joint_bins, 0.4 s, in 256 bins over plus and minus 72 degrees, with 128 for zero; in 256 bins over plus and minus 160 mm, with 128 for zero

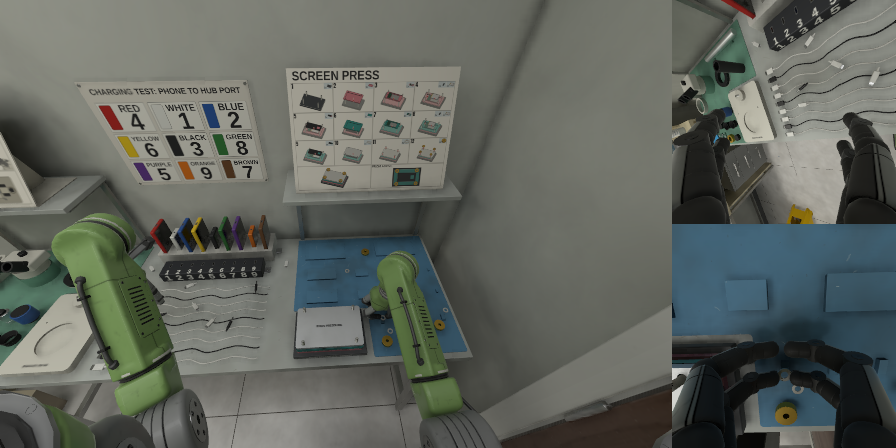R joints -11 -24 73 56 41 -121 137, 497 -120 22, 14 1 -99, 9 -100 0, 4, tips 18 -12 129, 18 8 128, -18 13 131, -18 -13 130. L joints 33 -26 90 69 114 133 161, 417 505 223, 19 47 -86, -26 -82 -50, 126, tips 18 74 147, 18 -74 146, -18 -74 146, -18 74 147. Torso joints 672. Base. Camera 116 4 725, 74 3 -68, 4 -100 0

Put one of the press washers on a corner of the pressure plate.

118 119 145 130 138 112 134 7 128 128 128 128 128 128 128 128 128 128 128 128 128 128 128 128 128 128 128 255 128 128 128 128 128 128 128 128 128 128 128 128 128 128 128 128
